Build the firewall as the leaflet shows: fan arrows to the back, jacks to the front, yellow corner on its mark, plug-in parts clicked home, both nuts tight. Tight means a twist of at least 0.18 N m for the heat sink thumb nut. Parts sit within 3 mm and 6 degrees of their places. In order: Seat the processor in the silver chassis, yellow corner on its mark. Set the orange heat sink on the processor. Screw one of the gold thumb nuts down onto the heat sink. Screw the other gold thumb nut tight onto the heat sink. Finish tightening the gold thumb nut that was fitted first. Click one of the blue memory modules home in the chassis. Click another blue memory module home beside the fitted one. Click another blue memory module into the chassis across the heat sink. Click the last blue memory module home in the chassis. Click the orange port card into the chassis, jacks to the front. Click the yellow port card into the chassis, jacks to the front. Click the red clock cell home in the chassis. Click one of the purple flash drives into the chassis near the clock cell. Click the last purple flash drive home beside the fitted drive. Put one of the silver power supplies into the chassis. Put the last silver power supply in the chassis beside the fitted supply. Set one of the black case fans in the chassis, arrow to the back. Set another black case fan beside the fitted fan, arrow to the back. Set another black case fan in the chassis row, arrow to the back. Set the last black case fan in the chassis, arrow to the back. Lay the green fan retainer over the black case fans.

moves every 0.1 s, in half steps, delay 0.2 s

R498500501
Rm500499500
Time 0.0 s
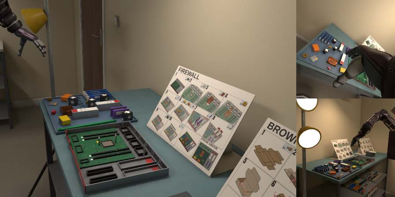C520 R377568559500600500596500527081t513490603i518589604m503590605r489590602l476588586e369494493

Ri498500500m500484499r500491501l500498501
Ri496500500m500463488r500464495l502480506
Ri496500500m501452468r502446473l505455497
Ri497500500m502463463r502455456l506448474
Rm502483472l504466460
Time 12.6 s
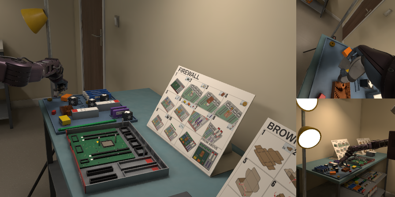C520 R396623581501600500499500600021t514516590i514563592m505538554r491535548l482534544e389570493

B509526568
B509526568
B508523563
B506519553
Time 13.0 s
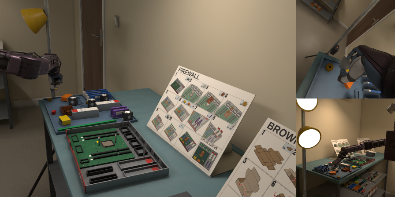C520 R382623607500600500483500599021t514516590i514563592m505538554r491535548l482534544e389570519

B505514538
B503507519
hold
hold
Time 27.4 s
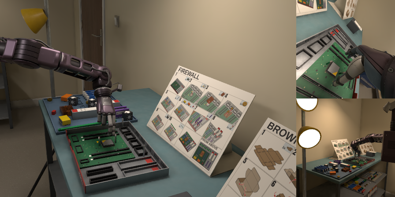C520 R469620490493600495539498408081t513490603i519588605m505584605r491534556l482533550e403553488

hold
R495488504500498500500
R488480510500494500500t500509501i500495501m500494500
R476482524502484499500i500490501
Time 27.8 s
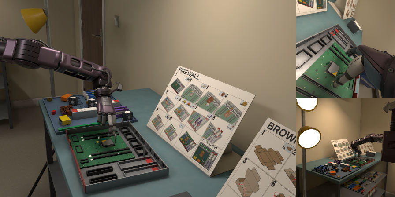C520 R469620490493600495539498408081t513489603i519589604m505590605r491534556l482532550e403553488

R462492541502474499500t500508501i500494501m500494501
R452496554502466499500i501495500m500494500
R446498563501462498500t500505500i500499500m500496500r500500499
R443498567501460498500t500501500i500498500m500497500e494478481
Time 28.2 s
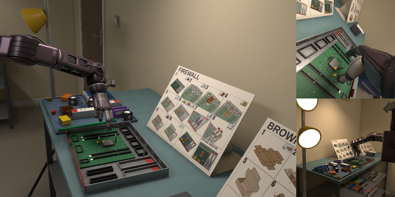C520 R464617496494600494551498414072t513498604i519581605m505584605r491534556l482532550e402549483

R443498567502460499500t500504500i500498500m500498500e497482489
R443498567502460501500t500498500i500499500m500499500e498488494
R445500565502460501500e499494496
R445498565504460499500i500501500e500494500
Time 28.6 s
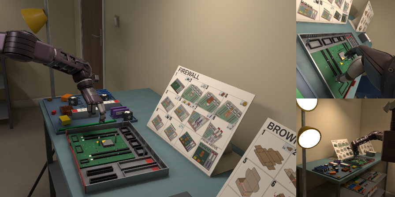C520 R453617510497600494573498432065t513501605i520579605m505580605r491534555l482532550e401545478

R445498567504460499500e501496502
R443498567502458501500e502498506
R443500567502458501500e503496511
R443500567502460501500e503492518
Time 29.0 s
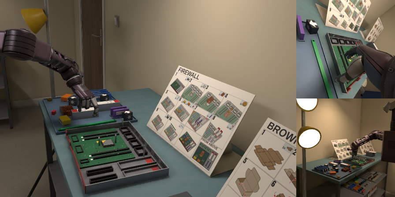C520 R442617523499600495589498455068t513499604i520579605m505579605r491534555l482532550e401543478

R445500567502460501500
R445498567502460501500
R445496565504460501500
R445500565504460499500
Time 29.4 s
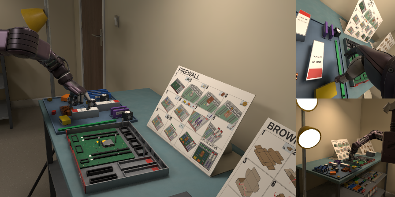C520 R431617537500600496599499483068t513499604i520579605m505579605r491534555l482532550e402543482

R445502565502458501500e506498532
R445506565502458501500e505496538
R446512564502460501500
R449522559502462501500
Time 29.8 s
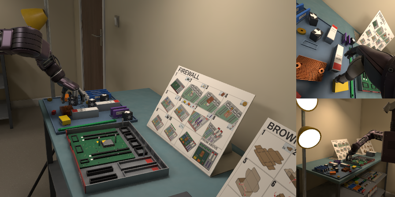C520 R421617550500600498599500512068t513499604i520579605m505579605r491534555l482532550e403543487

R457530551502464501500
R473536533502472501500
R486538517502484501500
R495528504500494500500
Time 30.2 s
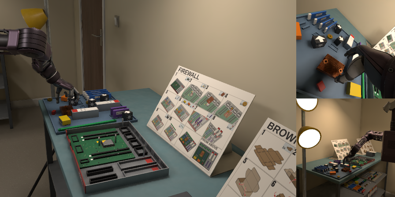C520 R411623562500600500593500538068t513499604i520579605m505579605r491534555l482532550e404545495

R498514501500498500500
hold
hold
hold
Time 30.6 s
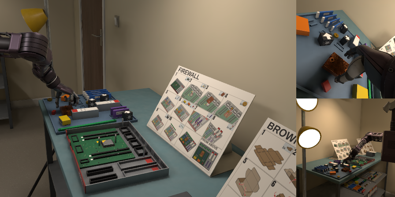C520 R411628563500600500591500542068t513499604i520579605m505579605r491534555l482532550e404548497

R495502504499502498500
R494506506499504498500
R494512506
R497516503e500504508
R498520501
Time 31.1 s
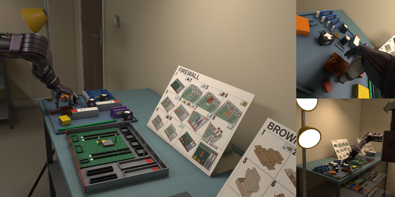C520 R410628564500600500591500541068t513499604i520579605m505579605r491534555l482532550e404549498

R498520501t500505500i500496500m500495500
R498516499
R498510501t500505500i500496500m500495500
Rt500505500i500496500m500495500
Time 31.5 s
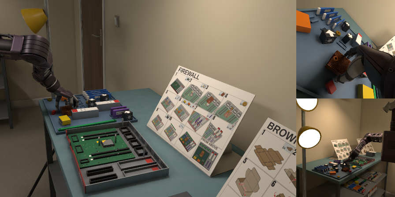C520 R410633564500600500591500541064t513501605i520578605m505577605r491534555l482532550e404551499

R496502501t500505500i500496500m500495500
Rt500505500i500496500m501500500
Rt500504500i500496500m500501500
R498500501t500504500i500499500m500498500
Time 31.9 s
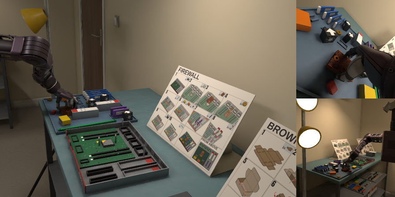C520 R410634564500600500591500540054t513506605i520573605m505573605r491534555l482532550e404552500

Rt500511500i500495500m500493500r500500498l500501499
Rt501518498i499492500m500490499l500500498
R498484501t501519498i499491500r500500497l501500498
R498460501t501519497i499490499m500490498l501500498
R498436499502498499500r500500498l501500498
R498424494500494500500r500500498l500500498
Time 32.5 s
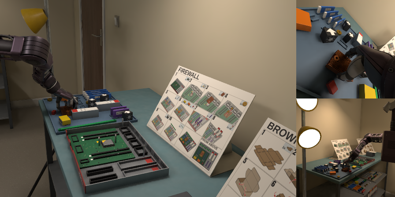C520 R410633564500600500591500541051t513508605i520572605m505572605r491534553l482533548e404552500

R499426477500486500500r500500498l500500498
R504432451500476500500
R508442422500466500500r500500498l500500498e474486368
R513448404500462500500e457502346
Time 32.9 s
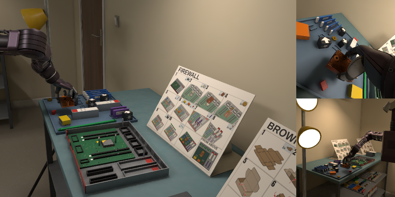C520 R410620562500600500590500545051t513508604i520572605m506572605r492534551l482533546e404544493

R514454395500460500500e439512341
R514458393500460500500t501519498r500501498l500501499e424520354
R512462394498460501500
R512462396498462501500
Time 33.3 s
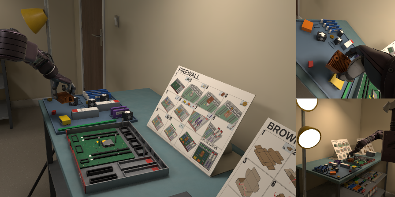C520 R413609544500600500575500566051t513508604i520572605m506572605r492534549l482533544e396543464

R511466411500466500500
R509474428500472500500e439528443
R505482455499480498500e459522469
R502490479
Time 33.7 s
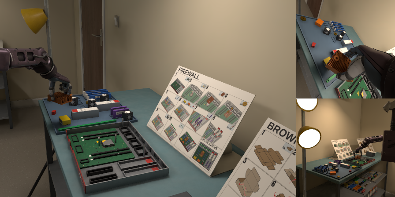C520 R416602523500600500556500583051t513508605i520572605m506572605r492535548l482534543e379548442

hold
hold
hold
hold
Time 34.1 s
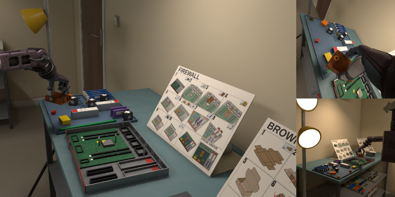C520 R416600516501600501549499587051t513508605i520571605m506572605r492535548l482534543e374551438

hold
R499498502
hold
hold
R499498502
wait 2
B500499501
B503493507
B508482519
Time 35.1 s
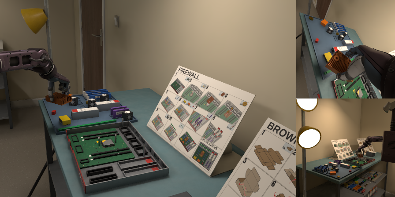C520 R417601517500600500549500587051t513508605i520571605m506572605r492535548l482534543e374551438

B515469532
B520458543
B523451550
B524449552
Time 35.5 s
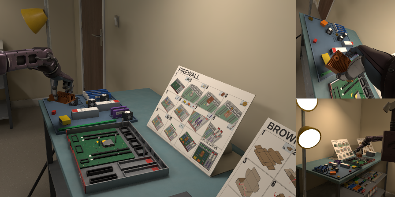C520 R422600519501600500545499590051t513508605i520571605m506572605r492535548l482534543e384551438

B524451550
B521457544
B516467535
B509480522
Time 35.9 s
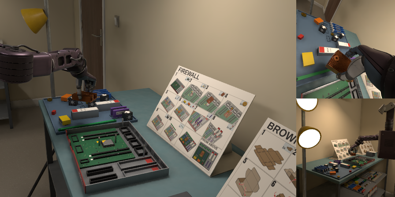C520 R442601528500600500531500595051t513508605i520571605m506572605r492535548l482534543e415551443

hold
hold
hold
hold
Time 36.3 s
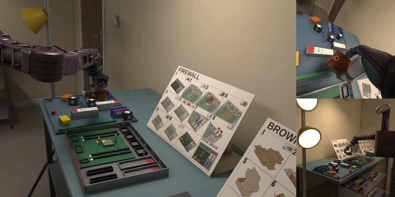C520 R451601534500600500524500597051t513508605i520572605m506572605r492535548l482534543e430551447

hold
hold
hold
R494496502
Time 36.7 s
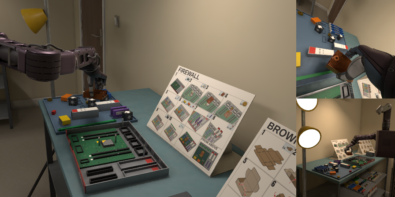C520 R450601534501600500524500597051t513508605i520572605m506572605r492535548l482534543e429551447

Rt502519498i500491500m499491499r500501499l500501499
hold
hold
R498504501e499508498
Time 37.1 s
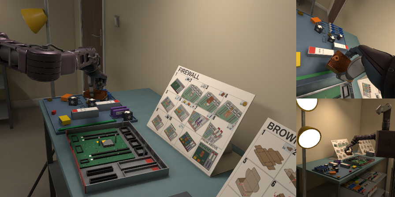C520 R450601534500600500524500597051t513508605i520572605m506572605r492535547l482534543e430551447

R498518501e499522498
R498534501e499538498
R498546501e500546500
R497552503e500548500
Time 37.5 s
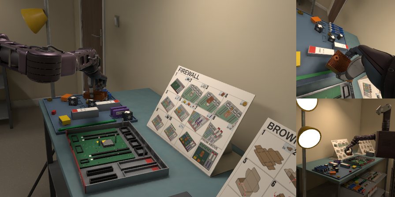C520 R450603534500600500524500597051t514508605i520572605m505572605r492535547l482535542e430552447

R497548503e500548500
R498536501e499548498
R498516501e497530497
hold
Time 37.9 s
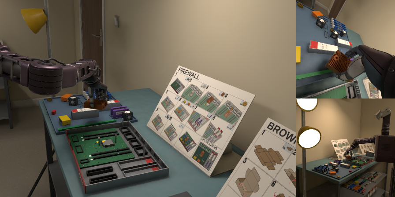C520 R450613534500600500525500597051t514508605i520572605m505572605r492535547l482535542e430562447

hold
hold
hold
R506498479500492500500t500519497m500490498r500501500
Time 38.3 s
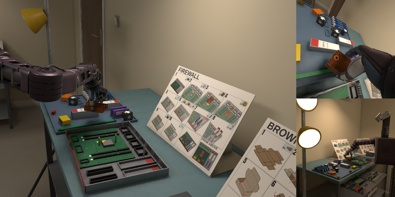C520 R450615534500600500524500597051t514508605i520572605m505572605r492535547l482535542e430566447

R514498458500482500500
R524498434500474500500
R530498420500468500500
R535498410500464500500e464526465
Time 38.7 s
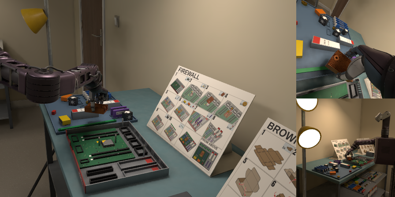C520 R452616530500600500519500598051t513508605i520572605m505572605r492536547l482535542e427567444

R537498407500462500500
R535500410500462500500
R535502410499464498500
R534506412499464498500e499490498
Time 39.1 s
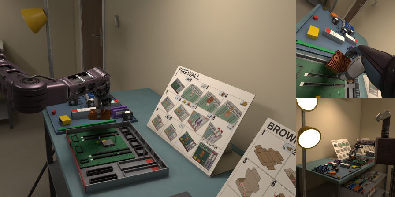C520 R459616512500600501495499600051t513508605i520572605m505572605r492536547l482535542e421571438

R532510419498466499500e507478504
R524516441498472499500e513474509
R516518464498480499500
R507514483
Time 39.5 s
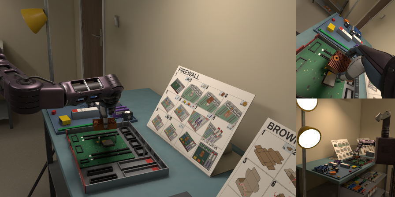C520 R465617496500600502474498596051t513508605i520572605m505572605r492536547l482535542e420570436

R501508496498496501500
R498502501
hold
hold
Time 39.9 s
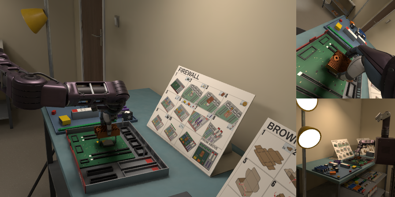C520 R468621489500600501462499593051t513508605i520572605m505572605r492536547l482535542e421568438

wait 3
R499498502
R501502504498500499500
R501506504498502499500
R499508504
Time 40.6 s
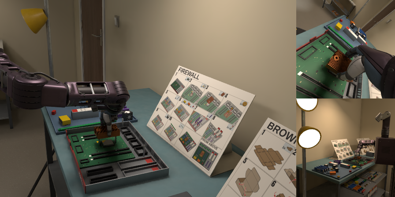C520 R468621489500600500462500593051t513508605i520572605m505572605r492536547l482535542e422568438

R499508502
R498508501
R498510501
R498510501
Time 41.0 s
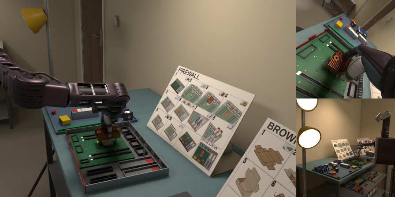C520 R468623489501600500463501593051t513508605i520572605m505572605r492536547l482535542e422568439

R498510501
R498508501
R498508501
R498508501
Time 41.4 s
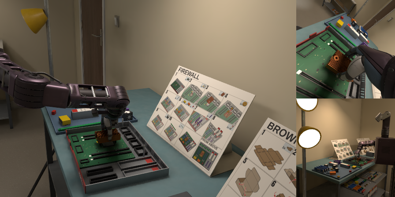C520 R468626489501600499463501593051t513508604i520572605m505572605r492536547l482535542e422568439

R498510501
R499510502
R498510501
R498508501
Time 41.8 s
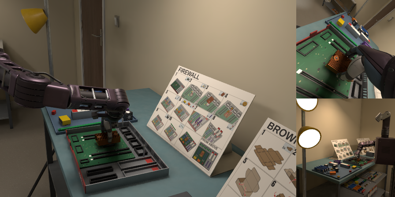C520 R468628489501600500463501593051t513509604i520572605m505572605r492536547l482535542e423568439

hold
hold
R499500502t501513499i499493500m500493499
R499498502t500504500i500498500m500498500
Rt500499500i500501500m500501500
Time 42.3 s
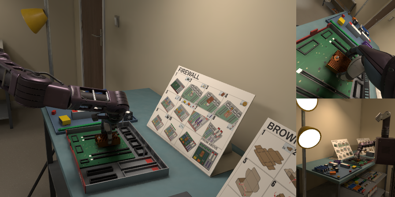C520 R468630489501600500463501593051t513508604i520572605m505572605r492536547l482535542e423568440

R498492501t500497500i500504500m500504500
R498472501t500494500i500506500m500505500
R497452503t500490500i500509500m500508500r500499501l500500502
R486450515500502500500t500493500i500504500m500504500r500498505l501498503
R474458531500506500500t500497500r500499504l501498505
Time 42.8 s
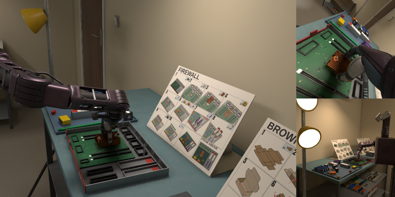C520 R468628489501600500463501593058t513505605i520576606m506576605r492536547l482535542e423568439

R456470555500510500500r500498504l500499503
R439480575500512500500t500501500r500499505l500500502
R428488587500512500500l500500501
R424494592500514500500l500500501
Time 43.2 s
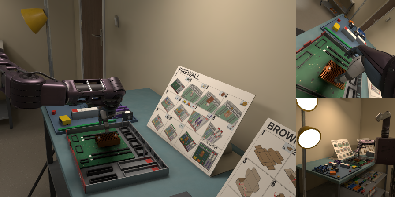C520 R464619495501600499467501594069t513498605i520580606m506580605r492534551l482533547e420567437

R424498594501514502500l501499502
R422500595501514502500l500500501
R422500593502514501500l500500501
R422500595502514499500l500500501
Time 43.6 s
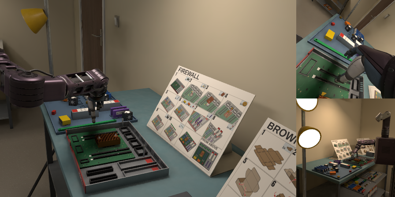C520 R449618513501600499476501597068t513499605i520580606m506580605r492533555l482533548e421566437

R422500595502514499500
R424500594501514502500
R424500592501516502500
R424500592500516500500e558492600
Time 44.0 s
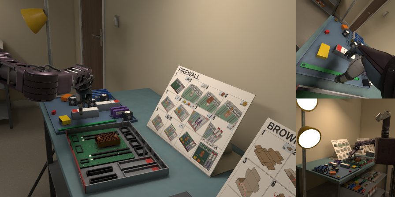C520 R434618532501600499485501599068t513499605i520580606m506580605r492533555l482532549e429565445

R422500595502516499500e556490615
R424498594502516499500e548492630
R424500592502516501500e536500639
R424498592502514501500
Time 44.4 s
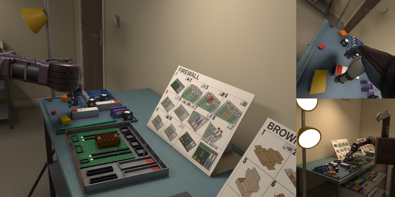C520 R419618551501600499495501600068t513499605i520580606m506580605r492533555l482532550e440563465

R424500592500514500500
R424500592500516500500
R422500593502516499500
R421500591502514499500e465504640
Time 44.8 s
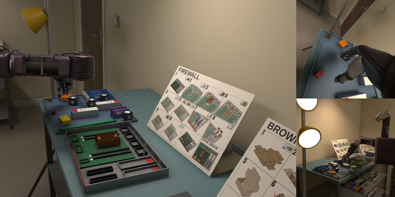C520 R404618570501600499505501600068t513499605i520580606m506580605r492533555l482532550e446564496

R422500588502512499500e452478636
R427502583502512499500e443454622
R441504568502510499500e444454597
R457506551500508500500e455470566
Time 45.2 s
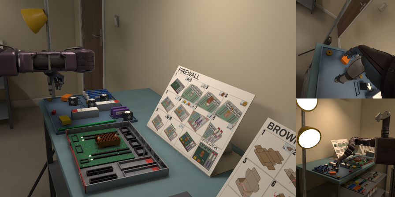C520 R389618589501600500515500599068t513499605i520580606m506580605r492533555l482532550e439564525

R477504526e476486532
Re491496511
hold
hold
